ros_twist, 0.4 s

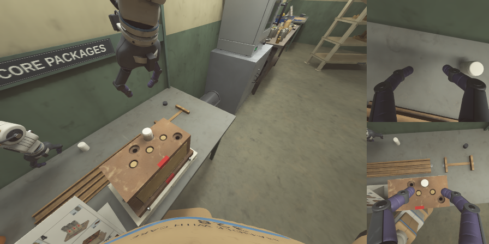R 409 92 500, 33 28 -90, 64 -77 0, 50, tips 0 -33 146, 0 33 147. L 438 642 106, 22 37 -90, 86 -51 0, 55, tips 0 36 146, 0 -36 147. Base. Camera 97 -4 688, 67 -6 -74, -8 -100 0

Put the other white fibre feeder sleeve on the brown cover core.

right_twist: {linear: {x: 0.000, y: 0.001, z: 0.000}, angular: {x: 0.00, y: 0.00, z: 0.00}}
right_gripper: {position: 0.050}
right_thumb: {thumb_x: 0.000, thumb_y: 0.000, thumb_z: 0.000}
right_index: {index_x: 0.000, index_y: 0.000, index_z: 0.000}
left_twist: {linear: {x: 0.000, y: 0.000, z: 0.000}, angular: {x: 0.00, y: 0.00, z: 0.00}}
left_gripper: {position: 0.056}
left_thumb: {thumb_x: 0.000, thumb_y: 0.000, thumb_z: 0.000}
left_index: {index_x: 0.000, index_y: 0.000, index_z: 0.000}
cmd_vel: {linear: {x: -0.080, y: 0.085}, angular: {z: -0.463}}
